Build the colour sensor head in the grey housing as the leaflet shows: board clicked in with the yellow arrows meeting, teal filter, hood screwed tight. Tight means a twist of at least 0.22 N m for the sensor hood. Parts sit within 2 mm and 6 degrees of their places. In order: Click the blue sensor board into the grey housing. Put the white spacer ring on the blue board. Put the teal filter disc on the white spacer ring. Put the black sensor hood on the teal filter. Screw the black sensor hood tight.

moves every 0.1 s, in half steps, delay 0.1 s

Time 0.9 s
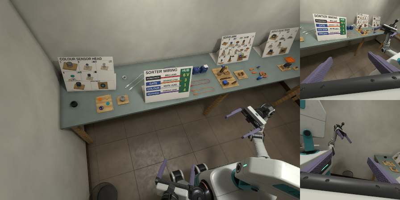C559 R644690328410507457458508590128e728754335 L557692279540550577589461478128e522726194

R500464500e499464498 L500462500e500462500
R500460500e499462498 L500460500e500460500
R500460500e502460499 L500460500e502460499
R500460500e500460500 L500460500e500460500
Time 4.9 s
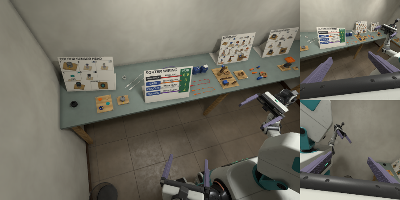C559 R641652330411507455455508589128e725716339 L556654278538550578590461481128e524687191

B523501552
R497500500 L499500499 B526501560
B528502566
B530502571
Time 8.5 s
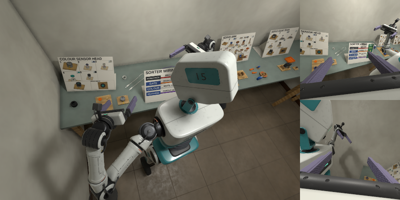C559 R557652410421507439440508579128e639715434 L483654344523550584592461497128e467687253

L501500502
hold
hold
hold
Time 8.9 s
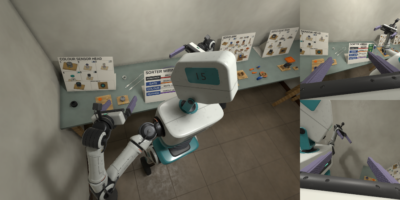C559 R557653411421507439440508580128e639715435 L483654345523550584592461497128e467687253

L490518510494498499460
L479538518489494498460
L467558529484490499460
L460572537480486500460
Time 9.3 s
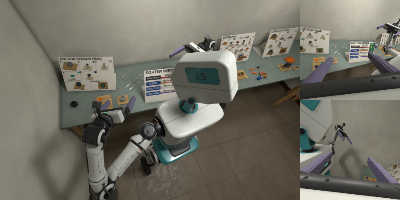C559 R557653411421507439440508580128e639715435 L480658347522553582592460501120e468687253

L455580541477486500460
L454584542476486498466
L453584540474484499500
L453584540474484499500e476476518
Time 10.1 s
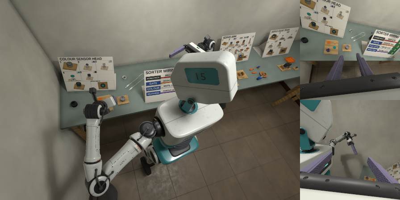C559 R557653411421507439440509580128e639716435 L461694365509579561587464534046e462677258

L453582540477484500500
L453582540477484500500
L455582541477484500500
L455582541476484501500
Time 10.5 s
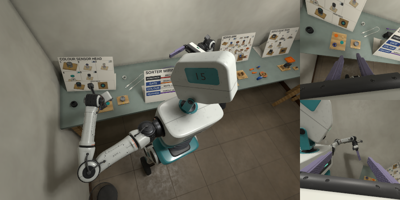C559 R557653411421507440440508580128e639716435 L451713373504589546582471550046e451676271

L453580540476486501500
L453580540477486500500
L455580541477484500500e471536589
L455580541476484501500e478534591
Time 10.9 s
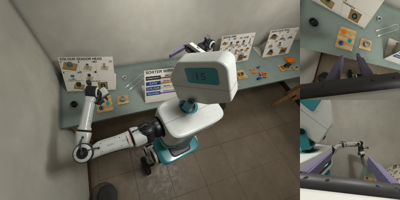C559 R557653411421507440440508580128e639716435 L441731382501596529576480562046e441683289

L455578541476484501500
L455580541477484500500
L459582535477486500500
L465582531478486501500
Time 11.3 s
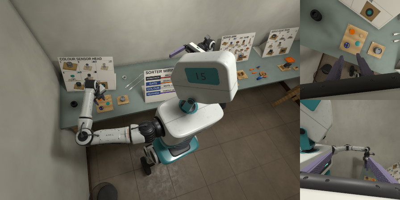C559 R557653411421507440440508580128e639716435 L431749391500599510567492573046e438691310

L477580522487492502500
L488576511
L495560504
L498540501
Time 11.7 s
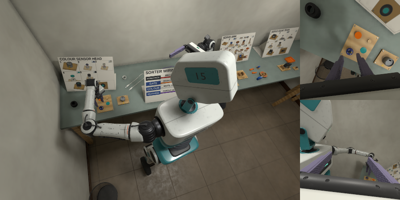C559 R557653411421507440440509580128e639715435 L426766396500600499563501578046e439698322

L500520503
L500506500
hold
hold
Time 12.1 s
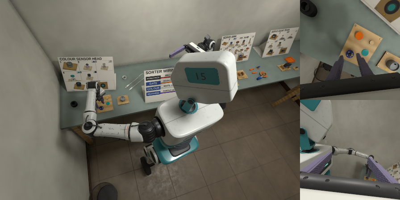C559 R557653411421507439440508580128e639716435 L426772396500600500563501578046e440700322

L500514500500498500480
L499528498
L499530498
L500526500
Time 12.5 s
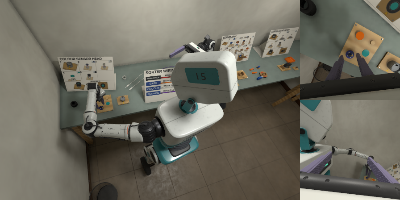C559 R557653411421507439440508580128e639716435 L425775395500600500562501578046e440701322

L500522500
L500516500
L500508500
hold
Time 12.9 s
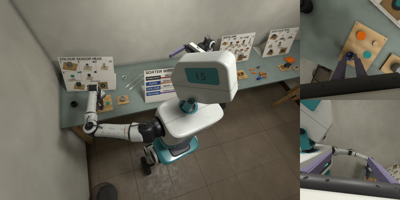C559 R557653411421507439440508580128e639716435 L425780395500600500562501578026e440702322

hold
L500500500500500500474
hold
hold
hold
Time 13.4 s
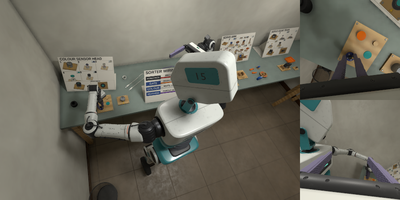C559 R557653411421507439440508580128e639716435 L425780395499600500562501578015e440703322

hold
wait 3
L500478500
L503456500500504500500
L516452508500516500500
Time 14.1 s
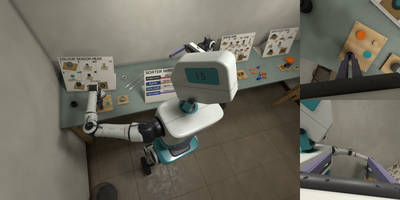C559 R557653411421507439440509580128e639716435 L426779395499600500562501578011e440702322

L530462517499532498500
L542478523499544498500
L549492526500550500500
L550496527500554500500
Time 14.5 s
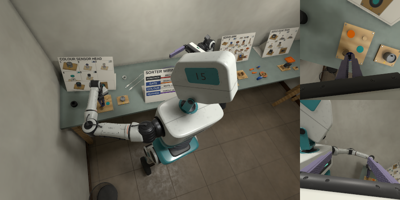C559 R557653411421507439440508580128e639716435 L432770399500600500578500562011e440700324

L550496527502554499500
L552496526502554499500
L553496525500554500500
L552496526499552498500
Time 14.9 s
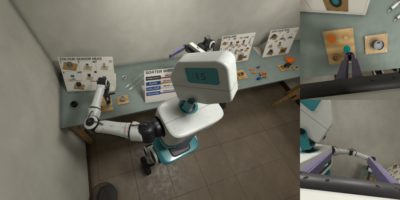C559 R557653411421507439440508580128e639716435 L443769405500600501597500525011e441701329

L551496529499552498500
L551496529500554500500
L552496526502554499500
L552496526502554499500
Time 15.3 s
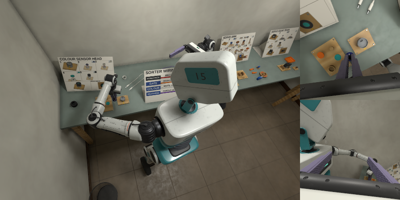C559 R557653411421507439440508580128e639716435 L455768411500600500599500484011e443702336

L550496527500552500500
L545500524500548500500
L539506519500540500500
L523516510502524499500
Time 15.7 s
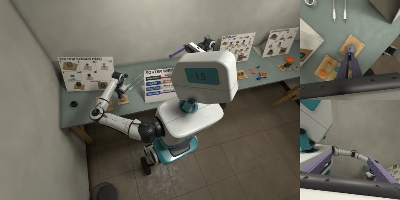C559 R557653411421507439440508580128e639716435 L465768416500600500584500446011e446702344

L508524504
L501520502
hold
hold
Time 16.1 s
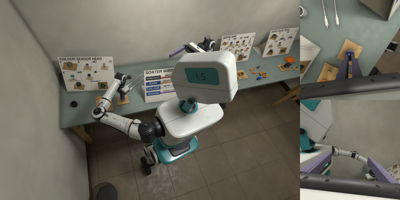C559 R557653411421507439440508580128e639716435 L469772418501600501578500438011e447704345

hold
L500506500
L500514500
L500516500
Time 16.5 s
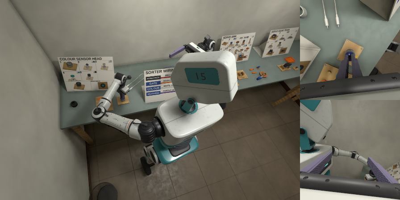C559 R557653411421507439440508580128e639716435 L469773418501600501578500438011e447704345

L500514500
L500514500
L500514500
L500516500
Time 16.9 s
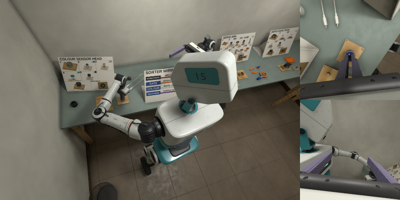C559 R557653411421507439440508580128e639716435 L469776418501600501578500438011e448705345

L500516500
L500524500500502500500
L499530498
hold
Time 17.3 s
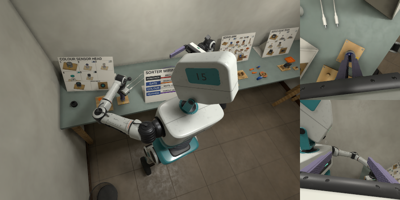C559 R558652410421507439440508580128e639716435 L469777418500600501578500437011e448706345

L499526498
L499516498
L499506498e498494501
L499500498
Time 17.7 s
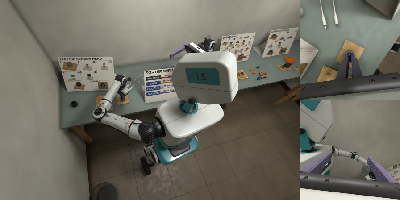C559 R557653411421507439440508580128e639716435 L469777418501600501578500437011e448706345

L499494498
hold
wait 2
L500500500500500500500
hold
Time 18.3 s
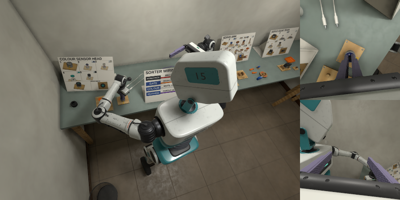C559 R557653411421507439440509580128e639715435 L469777418501600501578500437011e447705345

hold
hold
L500500500500500500512
hold
hold
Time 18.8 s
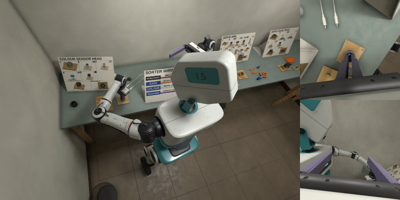C559 R557653411421507439440508580128e639715435 L469777418501600501578500437011e447705345

hold
L499490498
L500470497498500501500
L500454507501496502529
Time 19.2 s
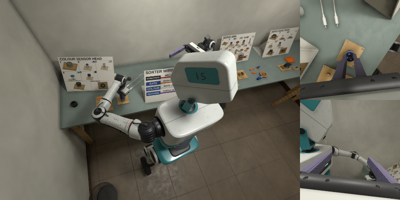C559 R557653411421507439440508580128e639715435 L468775418501600501578500437023e447705345

L500450527507486500500
L501460549515476496500
L501478569522468496500
L500492580528462497500
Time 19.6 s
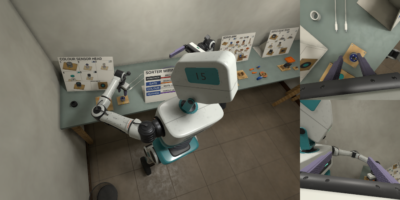C559 R557653411421507439440508580128e639715435 L469766426501600509586504448052e447701347

L499496583529458499500
L500494584530458497500
L499494586530460497500
L498494584529460496500
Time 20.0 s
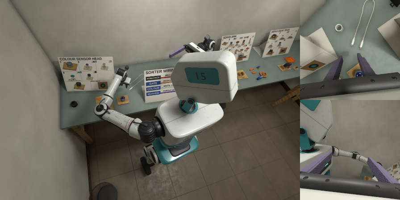C559 R557653411421507439440508580128e639715435 L469764444497595530597510479052e450704351

L498494584530458497500
L496492582530458497500
L496492582530460497500
L495494581529460499500
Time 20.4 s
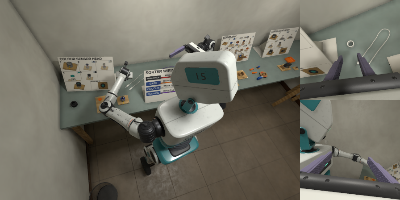C559 R557653411421507439440508580128e639715435 L468763463487587547599508513052e455707357

L494500576529458499500
L493514568526464498500
L491540549517480500500
L492554533
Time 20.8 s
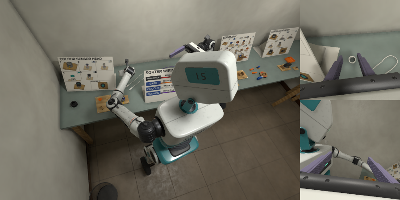C559 R557653411421507439440508580128e639715435 L467765478474578558592501540052e465711366

L494548519
L496532508
L498516501
L500506500500500500500
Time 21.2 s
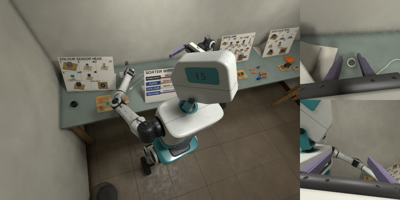C559 R557653411421507439440508580128e639715435 L465774482473577558591501541052e470714369

hold
hold
L502514499500500500495
L502528499
L503534500
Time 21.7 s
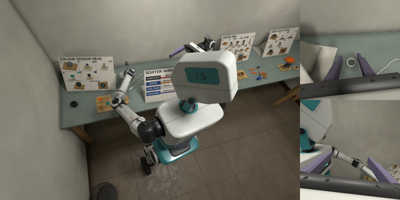C559 R557653411421507439440508580128e639715435 L465775482473577558591500541052e471715369

L500530500
L502524499
L500516500
L500508500
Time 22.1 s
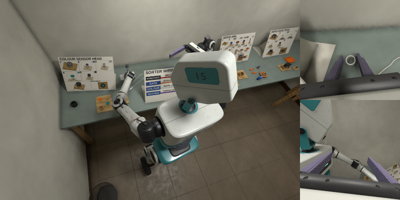C559 R557653411421507439440508580128e639715435 L466782482473577558591501541047e473717369

hold
L500500500
L500500500500500500460
L500500500500500500460
L500500500500500500460
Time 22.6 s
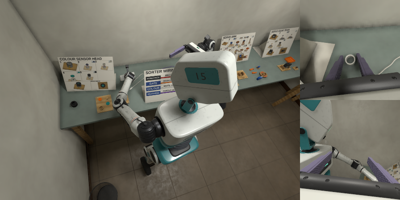C559 R557653411421507439440508580128e639715435 L466783482473577558591501541047e473718369

hold
L500500500500500500490
L500500500500500500490
L500500500500500500490
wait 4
L500480500
L499458498
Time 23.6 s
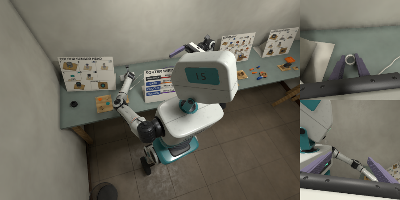C559 R557653411421507439440508580128e639715435 L466783482473577558591501541035e473718369

L498440491
L500436477500504500500
L503452450500512500500
L504474422500520500500
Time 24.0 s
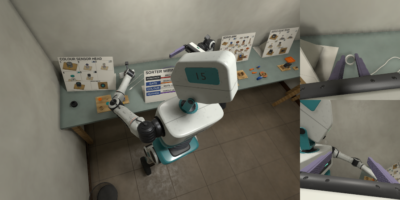C559 R557653411421507439440508580128e639716435 L466769478474576560592501539035e467714366

L502490406499522498500
L503496403497522500500
L506498404497524500500
L506498404499524498500e450480405
